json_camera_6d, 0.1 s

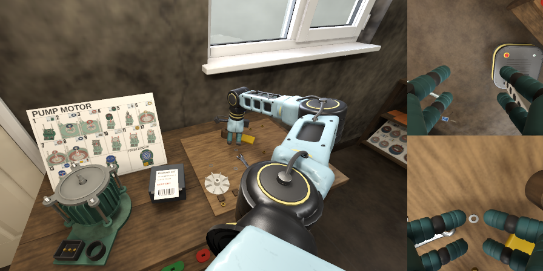R 132 31 798, 0 79 62, 14 -61 78, 16, tips 18 -16 109, 19 16 109, -19 16 109, -19 -16 109. L -412 457 -44, 0 78 62, 47 -55 69, 56, tips 19 36 131, 19 -36 131, -19 -37 131, -19 36 131. Base. Head -62 38. Camera 573, 0 -78 -62
{"right": {"position": [0.132, 0.031, 0.798], "rotation": [-0.990, -0.091, 0.112, 0.144, -0.612, 0.778], "gripper": 0.016, "thumb": [0.018, -0.016, 0.109], "index": [0.019, 0.016, 0.109], "middle": [-0.019, 0.016, 0.109], "ring": [-0.019, -0.016, 0.109]}, "left": {"position": [-0.412, 0.457, -0.044], "rotation": [-0.881, -0.297, 0.368, 0.473, -0.549, 0.689], "gripper": 0.056, "thumb": [0.019, 0.036, 0.131], "index": [0.019, -0.036, 0.131], "middle": [-0.019, -0.037, 0.131], "ring": [-0.019, 0.036, 0.131]}, "base": [0.000, 0.000, 0.000], "head": [-1.076, 0.669]}

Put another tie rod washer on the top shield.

{"right": {"position": [0.130, 0.048, 0.809], "rotation": [-0.990, -0.091, 0.111, 0.144, -0.618, 0.773], "gripper": 0.016, "thumb": [0.019, -0.016, 0.109], "index": [0.019, 0.016, 0.109], "middle": [-0.019, 0.016, 0.109], "ring": [-0.019, -0.016, 0.109]}, "left": {"position": [-0.412, 0.457, -0.044], "rotation": [-0.881, -0.296, 0.368, 0.473, -0.549, 0.689], "gripper": 0.056, "thumb": [0.019, 0.036, 0.131], "index": [0.019, -0.037, 0.131], "middle": [-0.019, -0.037, 0.131], "ring": [-0.019, 0.036, 0.131]}, "base": [0.000, 0.000, 0.000], "head": [-1.075, 0.669]}
